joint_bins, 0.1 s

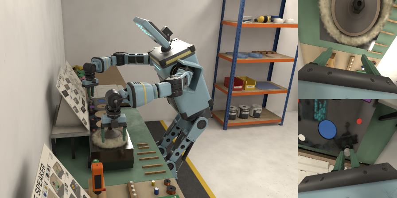R joints 112 24 -92 69 89 -86 105, 611 -162 158, 0 0 -100, 87 50 0, 18. L joints 128 64 -111 60 99 -84 84, 533 600 196, 1 2 -100, -100 0 -1, 90. Torso joints 426. Base. Camera 665 1783 835, -23 -91 -34, -97 23 3

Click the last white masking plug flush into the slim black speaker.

127 128 128 128 127 129 128 0 128 128 128 128 128 128 128 208 128 128 128 128
